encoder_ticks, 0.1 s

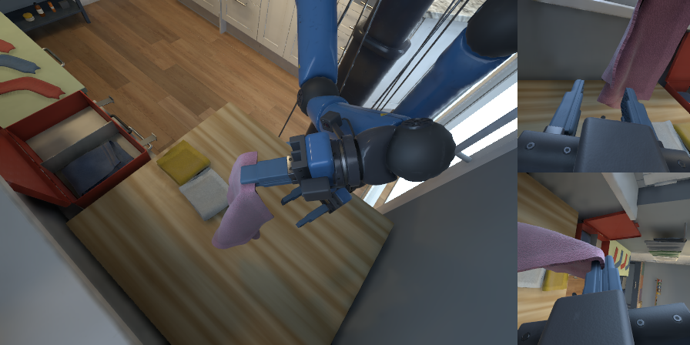R joints -47 50 80 -73 -112 -36, 595 52 1167, 58 -68 -44, 29 -34 90, 3. L joints -4 -18 132 25 -32 -22, 519 135 1002, 95 -29 -10, -29 -96 1, 49. Torso joints 626. Base. Camera 731 136 1483, -42 -22 -88, -65 75 12
1508,2622,2958,1214,778,1644,3,2002,1839,3545,2331,1686,1793,49,626,0,0,2048

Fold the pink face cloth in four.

1508,2622,2958,1214,778,1645,0,1985,1877,3518,2315,1679,1810,40,626,0,0,2048
